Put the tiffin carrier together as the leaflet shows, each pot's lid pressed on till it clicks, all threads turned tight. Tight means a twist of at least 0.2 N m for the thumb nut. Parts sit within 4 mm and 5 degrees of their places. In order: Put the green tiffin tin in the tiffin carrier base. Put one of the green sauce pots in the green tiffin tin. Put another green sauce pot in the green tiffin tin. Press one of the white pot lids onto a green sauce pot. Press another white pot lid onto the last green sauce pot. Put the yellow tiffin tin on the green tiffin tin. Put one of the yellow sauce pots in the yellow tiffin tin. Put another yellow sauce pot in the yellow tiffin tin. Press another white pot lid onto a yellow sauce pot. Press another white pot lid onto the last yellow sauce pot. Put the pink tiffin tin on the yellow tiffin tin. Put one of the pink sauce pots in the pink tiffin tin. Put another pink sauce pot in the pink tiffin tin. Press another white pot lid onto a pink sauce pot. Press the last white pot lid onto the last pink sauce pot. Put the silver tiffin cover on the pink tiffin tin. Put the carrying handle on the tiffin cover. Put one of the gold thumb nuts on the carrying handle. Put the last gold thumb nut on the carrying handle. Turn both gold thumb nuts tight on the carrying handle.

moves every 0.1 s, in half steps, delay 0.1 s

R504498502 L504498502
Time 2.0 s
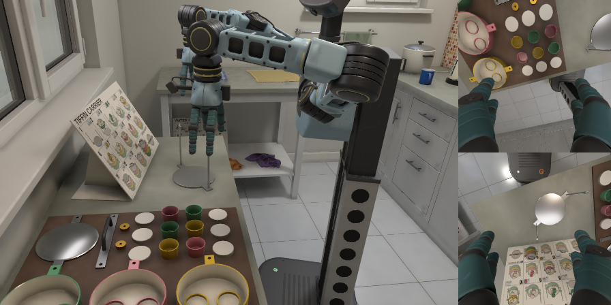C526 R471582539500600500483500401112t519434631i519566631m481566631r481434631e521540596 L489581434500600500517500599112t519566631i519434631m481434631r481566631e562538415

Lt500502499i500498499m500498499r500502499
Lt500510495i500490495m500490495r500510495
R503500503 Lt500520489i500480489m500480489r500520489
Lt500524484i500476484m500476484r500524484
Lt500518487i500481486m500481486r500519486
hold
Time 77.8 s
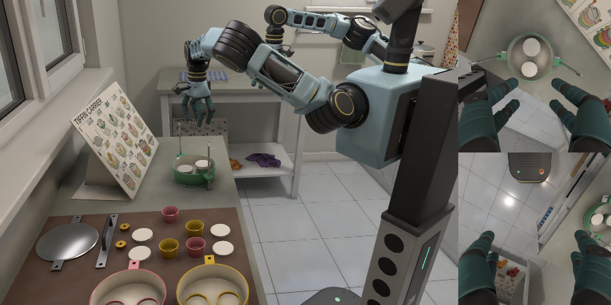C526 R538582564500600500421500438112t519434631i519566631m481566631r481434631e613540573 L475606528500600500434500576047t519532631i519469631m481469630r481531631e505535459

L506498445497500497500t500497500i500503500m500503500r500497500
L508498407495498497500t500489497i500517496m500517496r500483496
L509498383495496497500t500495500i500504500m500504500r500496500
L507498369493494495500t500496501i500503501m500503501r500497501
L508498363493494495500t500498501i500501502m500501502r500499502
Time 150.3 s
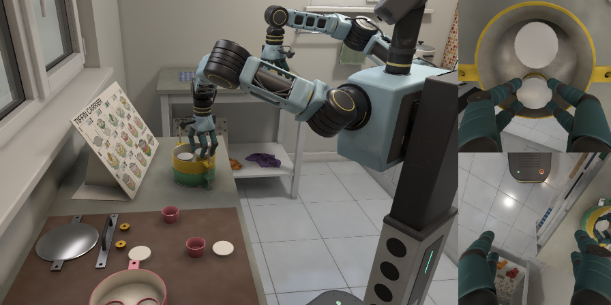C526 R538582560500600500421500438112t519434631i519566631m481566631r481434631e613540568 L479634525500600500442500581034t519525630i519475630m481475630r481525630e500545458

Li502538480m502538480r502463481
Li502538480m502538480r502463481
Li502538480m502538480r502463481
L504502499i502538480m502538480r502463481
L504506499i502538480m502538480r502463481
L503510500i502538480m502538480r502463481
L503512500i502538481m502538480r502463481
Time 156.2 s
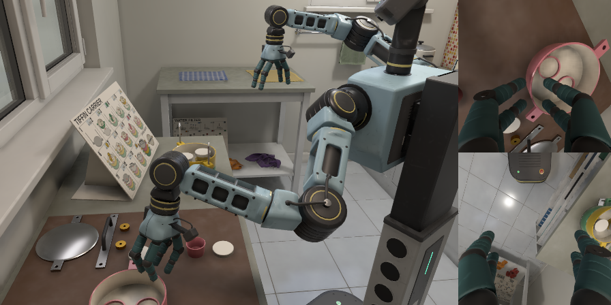C526 R538582560500600500421500438112t519434631i519566631m481566631r481434631e613540568 L463641391484597479442474423024t519520631i519480631m481480631r481520631e547604393

L503534500
L503520500
hold
hold
Lt500495500i500505500m500504500r500495500
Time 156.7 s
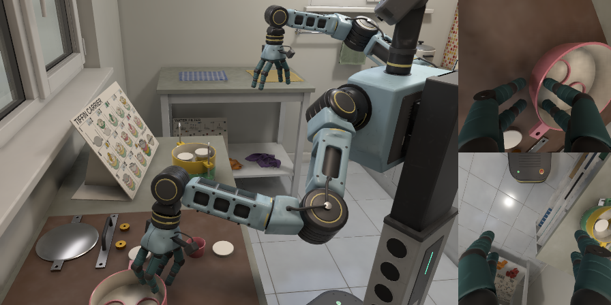C526 R538582560500600500421500438112t519434631i519566631m481566631r481434631e613540568 L464647391484597479442474423024t519520631i519480631m481480631r481520631e548605394

hold
Lt500495500i500505500m500504500r500495500
Lt500495500i500505500m500504500r500495500
Lt500495500i500505500m500504500r500495500
Lt500495500i500505500m500504500r500495500
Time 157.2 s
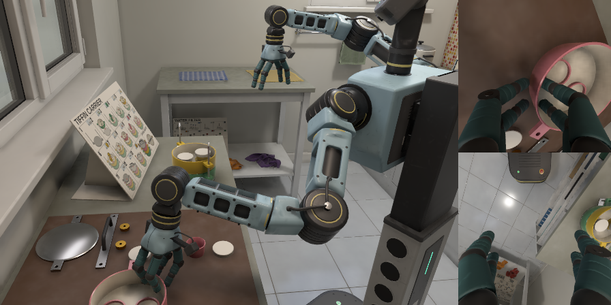C526 R538582560500600500421500438112t519434631i519566631m481566631r481434631e613540568 L464647391484597479442474423010t519513631i519486631m481485631r481513631e548605394

Lt500495500i500505500m500504500r500495500
Lt500499500i500505500m500504500r500495500
Li500505500m500504500r500495500
Li500501500m500504500r500498500
Li500500499m500504500r500500499
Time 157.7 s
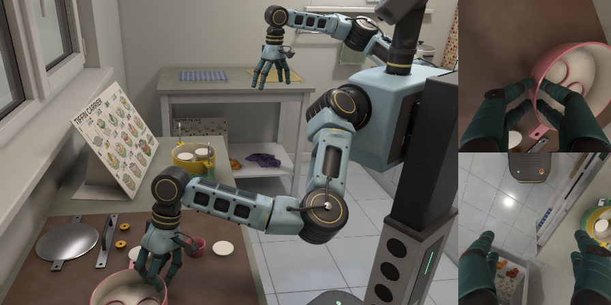C526 R538582560500600500421500438112t519434631i519566631m481566631r481434631e613540568 L464647391484597479442474423002t519510631i519492632m481491631r481508632e548605394

Lt500495498i500508497m500506498r500492497
Lt500485493i500523488m500520489r500477488
Lt500477487i500533478m500531478r500466477
Lt500482490i500527483m500526483r500472482
Lm500525484
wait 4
L503494500
hold
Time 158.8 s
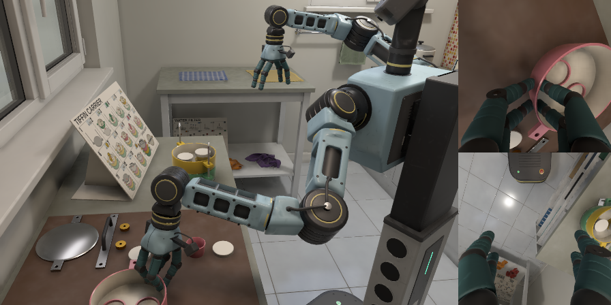C526 R538582560500600500421500438112t519434631i519566631m481566631r481434631e613540568 L464648391484597480442474423000t518508630i519494631m481493630r481506631e548605394

hold
hold
L503472500
L501442502
L502406506
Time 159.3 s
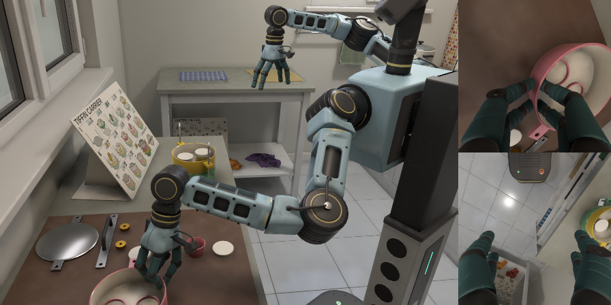C526 R538582560500600500421500438112t519434631i519566631m481566631r481434631e613540568 L463644391484597480442474423000t518508631i519494631m481493630r481506631e547605393

L503384516500502500500t500481489i500528482m500526483r500470480
L505382543500508500500t500479488i500531479m500529480r500467477
L505394574498516501500t500477485i500534475m500532476r500465473
L506416600497526500500t500476484i500535473m500534474r500463471
L508434609497536500500m500533475
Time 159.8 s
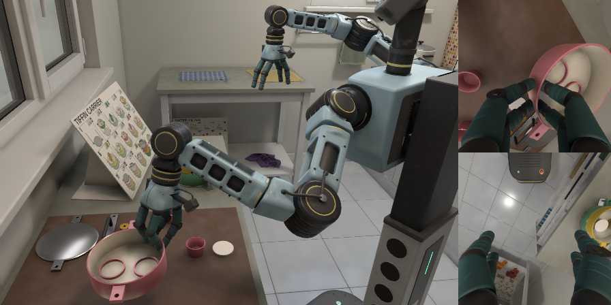C526 R538582560500600500421500438112t519434631i519566631m481566631r481434631e613540568 L464622401482597481436474428000t518508630i519495630m481494630r481506631e541600393

L508450603500544500500
L506460594500548500500
L507464589500550500500
L507464586500548500500
L507464586500548500500
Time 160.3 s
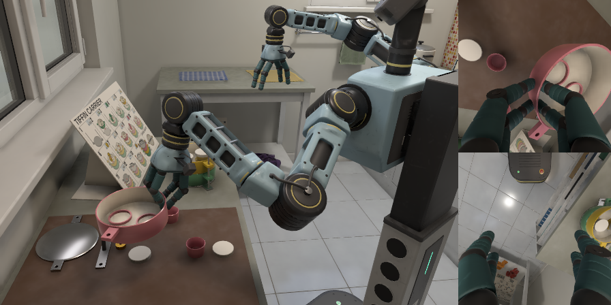C526 R538582560500600500421500438112t519434631i519566631m481566631r481434631e613540568 L465612424477597488414474456000t518508630i519495630m481494630r481506631e534597394

L507464586501548502500
L506464584501550502500
L507464586501550502500
L507464586500548500500
L507466586500548500500
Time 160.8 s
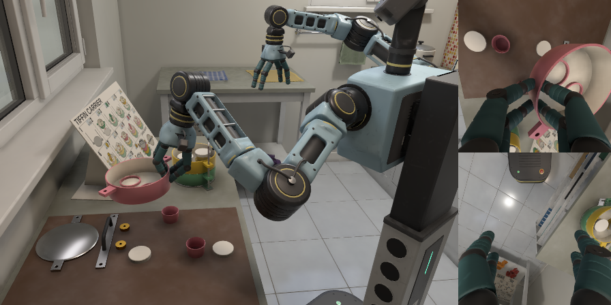C526 R538582560500600500421500438112t519434631i519566631m481566631r481434631e613540568 L465606440474597496404474486000t518508630i519495630m481494630r481506631e526592397

L505472587501548502500
L505476587503550500500
L507484589503548500500
L507490589501548502500
L506494591501548502500
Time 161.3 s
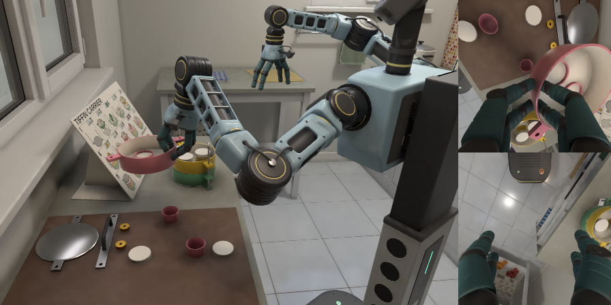C526 R538582560500600500421500438112t519434631i519566631m481566631r481434631e613540568 L466602459475597505405475520000t518508630i519495630m481494630r481506631e518586402

L506496591501548502500
L506496591501548502500
L505498590501548502500t501476485i499534474m499533476r499463470
L505498590503550500500
L505498590503548500500
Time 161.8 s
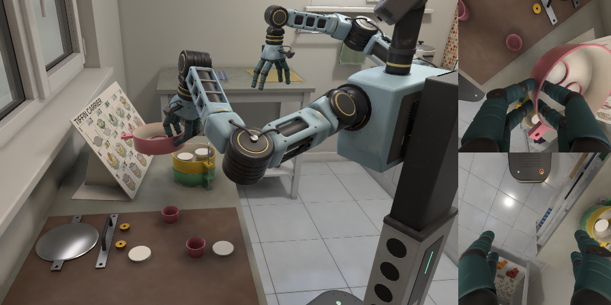C526 R538582560500600500421500438112t519434631i519566631m481566631r481434631e613540568 L467602479479597513418475552000t518508630i519495630m481494630r481506631e510577408

L506496591504548502500
L506496591503548503500
L506498591501548502500
L506498591503548500500
L504498591503548500500
